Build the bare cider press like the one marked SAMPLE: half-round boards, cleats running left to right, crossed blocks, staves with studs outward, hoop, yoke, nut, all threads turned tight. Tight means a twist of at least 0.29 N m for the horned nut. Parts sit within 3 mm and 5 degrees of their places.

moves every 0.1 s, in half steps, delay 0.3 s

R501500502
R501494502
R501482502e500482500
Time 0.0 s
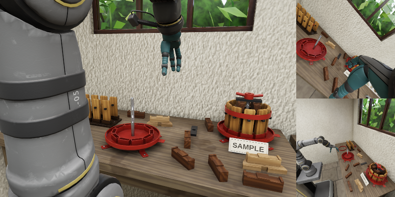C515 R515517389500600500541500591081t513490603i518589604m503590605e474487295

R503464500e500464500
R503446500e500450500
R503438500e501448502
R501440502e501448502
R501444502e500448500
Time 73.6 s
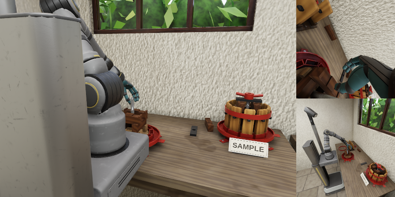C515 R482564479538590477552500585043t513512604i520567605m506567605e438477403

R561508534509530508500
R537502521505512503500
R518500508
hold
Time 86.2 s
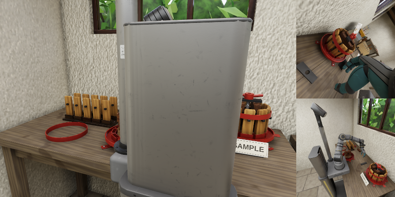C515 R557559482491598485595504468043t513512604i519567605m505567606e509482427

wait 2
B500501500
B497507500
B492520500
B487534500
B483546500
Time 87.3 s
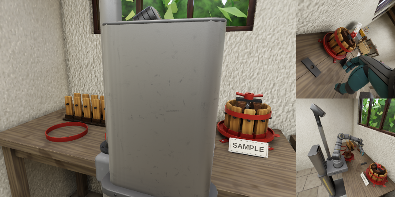C515 R546559483491599486595504469043t513512604i519567605m505567606e497483428

B483544500
B488531500
B493517500
B499508500
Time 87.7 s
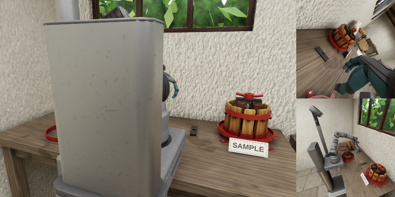C515 R524559483491599486595504469043t513512604i519567605m505567606e472483428

B502509500
B503518500
B503529500
B505539499
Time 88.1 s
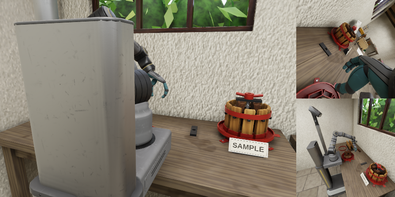C515 R512559483491599486595504469043t513512604i519567605m505567606e462483428

B506548499
B507555499
B508561499
B509566499
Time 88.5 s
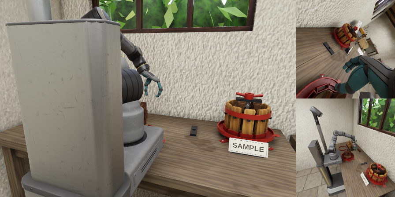C515 R505559487491599486595504469043t513512604i519567605m505567606e453483433

B509570499
B509572499
B510573499
B510572499
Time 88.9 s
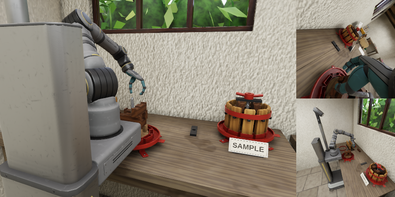C515 R482559500491599486595504468043t513512604i519567605m505567606e432483445

B510570499
B509566499
B508562499
B507555499
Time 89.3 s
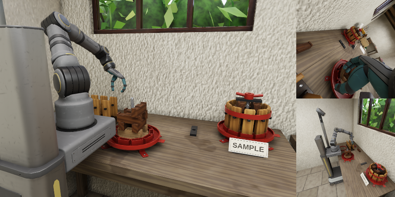C515 R456559514491599486595504468043t513512604i519567605m505567606e406483459

B506548499
B505539499
B504530499
B503520500
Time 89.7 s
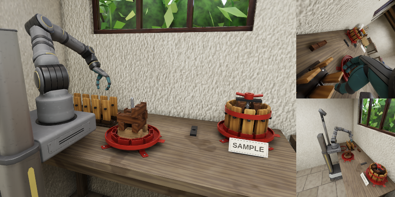C515 R433559527491599486595504468043t513512604i519567605m505567606e383483472

B501510500
hold
hold
hold
